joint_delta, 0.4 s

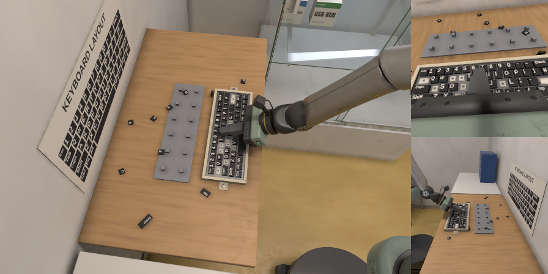R joints 71 47 26 115 115 32 12, 523 -351 881, 85 0 -52, 0 -100 0, 0. Torso joints 519. Base. Camera 514 108 1652, 7 -49 -87, -99 -13 -1

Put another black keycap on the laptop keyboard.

R473522548399378418644520 B500500500
